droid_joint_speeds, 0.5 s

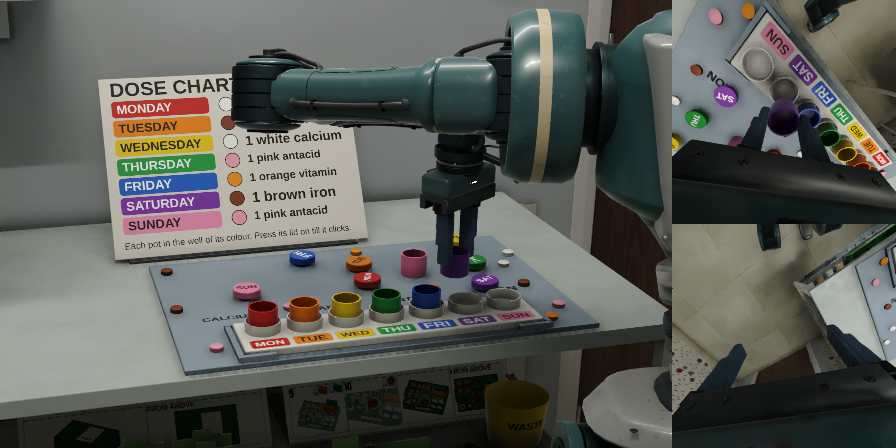R joints 95 40 -84 114 -83 97 -105, 396 -129 239, 0 0 -100, 0 100 0, 110. L joints 75 71 -90 125 -102 81 -72, 352 281 100, 1 0 -100, -79 61 0, 39. Torso joints 413. Base. Camera -1117 333 641, 94 7 -32, 8 -100 1

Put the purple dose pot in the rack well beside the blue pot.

[0.00, 0.00, 0.00, 0.00, 0.00, 0.00, 0.00, 0.00, -0.10, -0.08, -0.06, 0.01, -0.14, -0.07, 0.12, 0.68, 0.000, 0.000, 0.000, 0.000]
